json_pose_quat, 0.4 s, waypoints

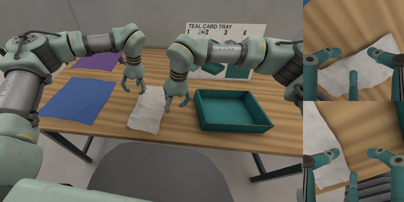R 447 -28 872, 0 0 -100, -81 -59 0, 59, tips 0 -38 146, 32 19 146, -33 19 146. L 526 156 868, 1 5 -100, 100 -8 1, 56, tips 0 38 146, 31 -17 146, -30 -18 146. Base. Head 9 49. Camera 104 12 1278, 65 10 -75, 15 -99 0
{"right": {"position": [0.447, -0.028, 0.872], "rotation": [0.001, 0.891, -0.454, -0.001], "gripper": 0.059, "thumb": [0.000, -0.038, 0.146], "index": [0.032, 0.019, 0.146], "middle": [-0.033, 0.019, 0.146]}, "left": {"position": [0.526, 0.156, 0.868], "rotation": [0.017, -0.734, -0.679, -0.022], "gripper": 0.056, "thumb": [0.000, 0.038, 0.146], "index": [0.031, -0.017, 0.146], "middle": [-0.030, -0.018, 0.146]}, "base": [0.000, 0.000, 0.000], "head": [0.149, 0.849]}

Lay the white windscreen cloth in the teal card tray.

{"right": {"position": [0.477, -0.014, 0.854], "rotation": [0.000, 0.841, -0.541, 0.001], "gripper": 0.061, "thumb": [0.000, -0.039, 0.146], "index": [0.033, 0.019, 0.146]}, "left": {"position": [0.494, 0.155, 0.854], "rotation": [0.002, -0.872, -0.490, -0.005], "gripper": 0.061, "thumb": [0.000, 0.038, 0.147], "index": [0.034, -0.019, 0.147], "middle": [-0.034, -0.020, 0.146]}, "head": [0.152, 0.850]}
